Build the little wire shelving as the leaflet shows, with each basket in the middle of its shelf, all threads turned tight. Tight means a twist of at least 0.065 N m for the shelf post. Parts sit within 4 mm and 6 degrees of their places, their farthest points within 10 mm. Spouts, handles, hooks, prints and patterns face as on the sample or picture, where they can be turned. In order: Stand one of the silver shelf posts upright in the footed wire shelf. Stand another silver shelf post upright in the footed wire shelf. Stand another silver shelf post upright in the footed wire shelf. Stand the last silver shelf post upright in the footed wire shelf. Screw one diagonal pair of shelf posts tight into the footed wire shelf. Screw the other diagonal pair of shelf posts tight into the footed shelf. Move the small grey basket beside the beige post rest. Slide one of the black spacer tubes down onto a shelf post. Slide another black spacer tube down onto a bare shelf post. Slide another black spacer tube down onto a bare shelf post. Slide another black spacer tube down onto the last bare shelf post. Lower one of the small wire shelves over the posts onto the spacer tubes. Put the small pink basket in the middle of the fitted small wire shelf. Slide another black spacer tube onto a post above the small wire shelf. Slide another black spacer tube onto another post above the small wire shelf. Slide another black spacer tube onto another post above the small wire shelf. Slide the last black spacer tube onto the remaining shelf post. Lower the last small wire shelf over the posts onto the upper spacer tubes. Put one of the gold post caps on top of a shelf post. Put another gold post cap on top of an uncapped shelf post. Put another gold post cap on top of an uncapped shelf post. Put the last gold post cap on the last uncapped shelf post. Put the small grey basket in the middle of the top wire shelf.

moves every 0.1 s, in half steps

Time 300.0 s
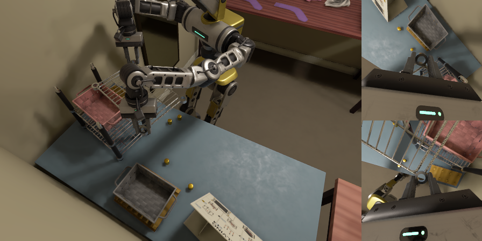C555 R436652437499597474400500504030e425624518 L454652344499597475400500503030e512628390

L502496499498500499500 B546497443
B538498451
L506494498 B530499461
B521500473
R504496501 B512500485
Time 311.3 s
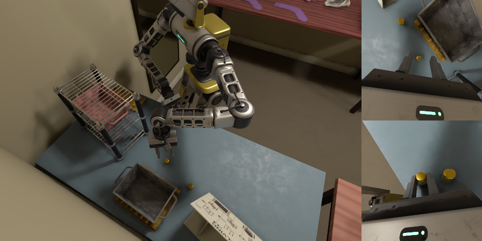C555 R491741422542561433416500446025e432698521 L475703343502597474400500491044e546645356

R494442502502502499500
R486426502503502497500
R473412506503502495500
R460404507504502493500
R455402509506502492500
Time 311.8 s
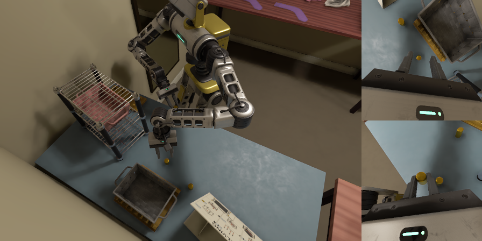C555 R485720423543562434415504448025e424689522 L475703343502597474400500491044e546645356

R450404508508504491500
R444408508508506491500
R440410507507506494500
R435412506507506494500
R433414507507508494500
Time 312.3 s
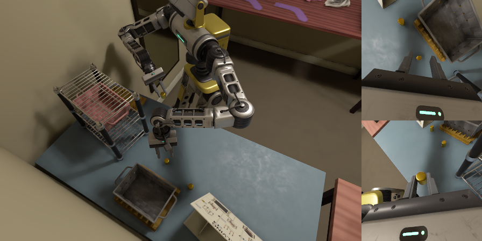C555 R471696425544563436413513452025e414671525 L475703343502597474400500491044e546645356

R429418506507510494500
R426422502507510496500
R421424502507512496500e489448512
R417428501508514498500
R412432498508516498500 L500500500
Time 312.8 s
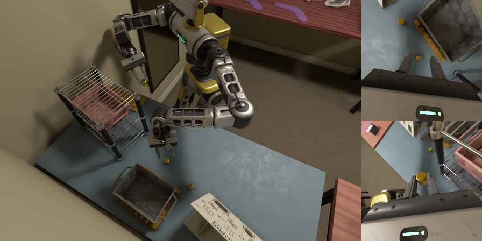C555 R450674426540566436409520463025e411657529 L475703343502597474400500491044e546644356

R410436497506516500500
R405442496505518503500
R402446493505520503500
R399452489505520505500
R397456488504522505500e500458485 Le500502500
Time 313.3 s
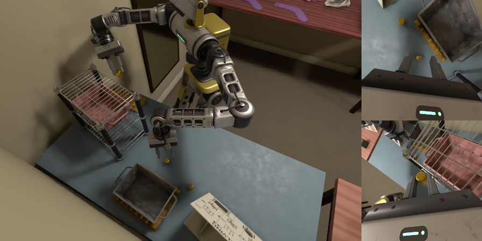C555 R421656425528570435404520481025e410647527 L475703343502596474400500491044e546644356

R392462487502524508500
R390468486500526508500
R389474482498528509500
R386480480497530511500
R386488479498530513500
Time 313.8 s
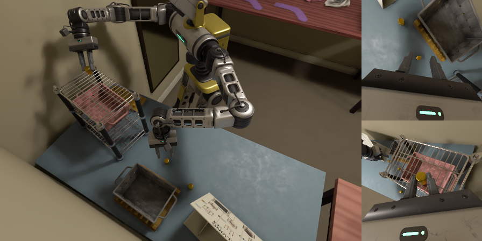C555 R390647420506572430401513506025e411638520 L475703343502596474400500491044e546645356

R385492477496532514500e508478462
R384500473492532515500e510486462
R387508474490532515500e511498459
R397518475489530513500e511502457
R414526477489526513500
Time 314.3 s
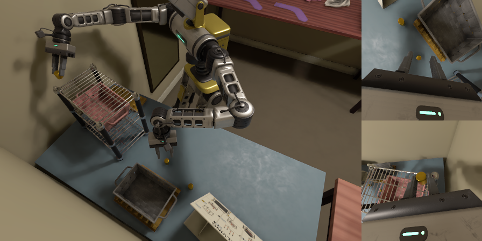C555 R362648414479567428405504531025e413635508 L475703343502596474400500491044e546645356

R444530485493518510500
R471530492495508505500
R488520495
hold
hold
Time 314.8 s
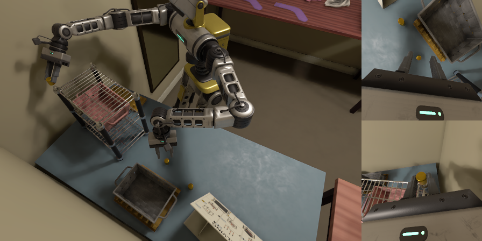C555 R351654411468561428409500541025e414638504 L475703343502597474400500491044e546645356

hold
hold
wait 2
R499510498
R499522498501502502500
R499528498
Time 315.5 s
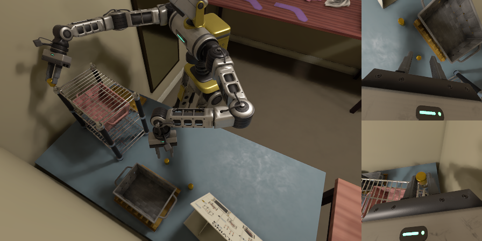C555 R352656411467561428409500541025e414640505 L475703343502597474400500491044e546645356

R500528500500500500500
R500528500
R500528500
R502532499
R499538498
